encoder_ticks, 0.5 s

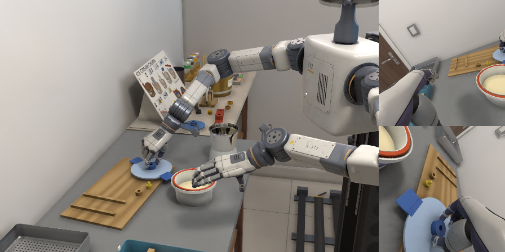R joints 71 49 -94 94 -140 41 -152, 638 -233 43, 22 -23 -95, 83 56 6, 18, tips 15 25 125, 15 72 126, 6 43 74, -10 41 66, -22 39 59. L joints 73 64 -93 130 21 -47 84, 511 154 153, 25 -28 -93, -94 17 -31, 96, tips 15 24 117, 21 -117 118, 4 -117 119, -13 -118 115, -28 -115 95. Torso joints 701. Base. Camera 843 1175 799, -22 -89 -40, -97 25 -3
2861,2606,980,3112,459,2511,321,18,15,25,125,15,72,126,6,43,74,-10,41,66,-22,39,59,2881,2782,994,3526,2290,1510,3008,96,15,24,117,21,-117,118,4,-117,119,-13,-118,115,-28,-115,95,701,0,0,2048

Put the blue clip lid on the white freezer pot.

2880,2614,982,3128,480,2527,311,0,17,50,116,18,47,117,7,43,68,-10,41,61,-20,39,56,2880,2782,994,3527,2289,1510,3008,96,15,24,117,21,-117,118,4,-117,119,-13,-118,115,-28,-114,95,701,0,0,2048
